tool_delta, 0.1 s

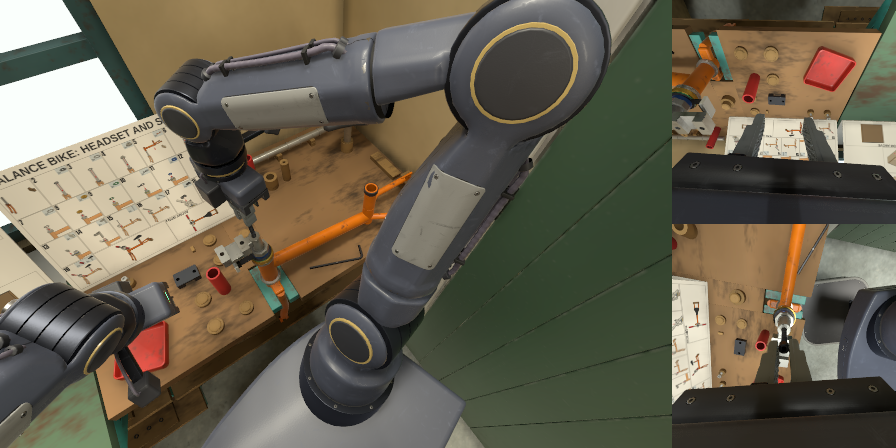R -154 448 314, 0 100 1, 76 1 -65, 12. L -286 489 159, -21 90 37, -86 0 -50, 45. Base. Camera 1512, 0 83 55, 100 0 0

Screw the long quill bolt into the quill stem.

R500500522500500500488 L500500500 B500500500
